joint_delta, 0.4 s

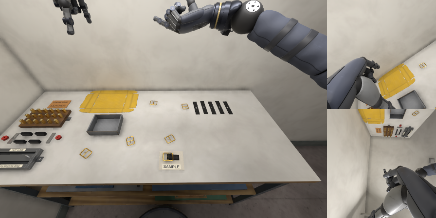R joints 100 42 -80 89 -26 28 -21, 629 -19 519, 55 67 51, -23 70 -68, 72, tips 15 -12 123, 15 105 124, 6 44 74, -10 40 67, -22 39 59. L joints 120 44 -77 85 84 -98 41, 561 240 480, 0 0 -100, -100 0 0, 72, tips 15 12 123, 15 -105 124, 6 -44 74, -10 -41 66, -21 -39 60. Torso joints 721. Base. Head 0 46. Camera 130 0 573, 69 0 -72, 0 -100 0

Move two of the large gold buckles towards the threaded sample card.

R442498499508741308826499t500500500i500500501m500500500r500500500l500500500 L500499500499500500499499t500500500i501500500m500500500r500500501l500500500 B500500500
